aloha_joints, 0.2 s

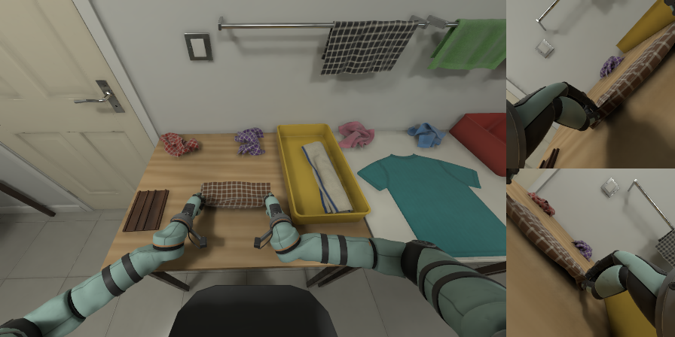R joints 35 33 -76 107 -10 -83 116, 441 -53 23, 52 7 -85, 84 12 53, 0, tips 14 36 102, 17 48 105, 4 49 104. L joints 7 41 -43 113 -20 -50 87, 441 184 24, 52 -8 -85, -84 11 -53, 0, tips 14 -37 102, 18 -49 105, 4 -49 104. Torso joints 295. Base. Head 0 46. Camera 111 0 619, 64 0 -77, 0 -100 0
[0.117, 0.721, -0.743, 1.973, -0.353, -0.867, 1.523, 0.00, 0.014, -0.037, 0.102, 0.018, -0.049, 0.105, 0.004, -0.049, 0.104, 0.613, 0.577, -1.331, 1.862, -0.171, -1.457, 2.030, 0.00, 0.014, 0.036, 0.102, 0.017, 0.048, 0.105, 0.004, 0.049, 0.104, 0.295, 0.000, 0.000, 0.000, -0.001, 0.798]

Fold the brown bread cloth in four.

[0.116, 0.721, -0.743, 1.973, -0.354, -0.867, 1.524, 0.32, 0.013, -0.019, 0.105, 0.018, -0.060, 0.106, 0.003, -0.060, 0.105, 0.613, 0.577, -1.331, 1.862, -0.172, -1.457, 2.031, 0.32, 0.013, 0.018, 0.105, 0.018, 0.059, 0.106, 0.004, 0.060, 0.105, 0.295, 0.000, 0.000, 0.000, -0.001, 0.798]
